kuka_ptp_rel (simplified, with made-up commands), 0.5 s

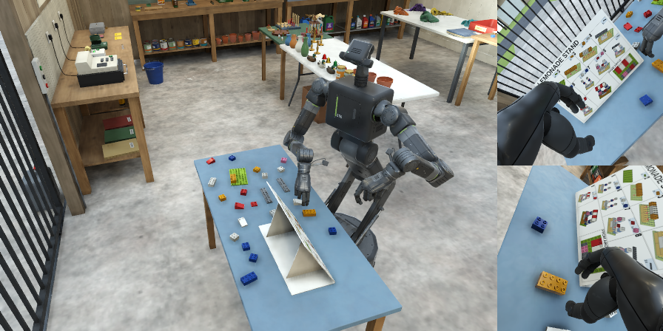R joints 31 8 -53 99 21 -74 14, 410 77 87, 0 -1 -100, 71 71 -1, 47, tips 15 16 124, 24 77 125, 6 78 125, -10 40 66, -22 39 60. L joints 24 63 7 102 83 -90 -21, 423 424 312, 0 0 -100, -82 57 0, 47, tips 15 -15 124, 24 -78 125, 7 -77 125, -10 -40 66, -21 -39 59. Torso joints 335. Base. Camera 1476 1058 1260, -49 -67 -56, -79 61 -3

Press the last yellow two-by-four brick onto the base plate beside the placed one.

R: PTP_REL {A1 -0.02, A2 -0.70, A3 -2.41, A4 -6.80, A5 4.18, A6 7.21, A7 -7.83}
L: PTP_REL {A1 0.03, A2 -0.01, A3 -0.03, A4 0.04, A5 -0.02, A6 -0.01, A7 0.05}
L: GRIP(47.5)
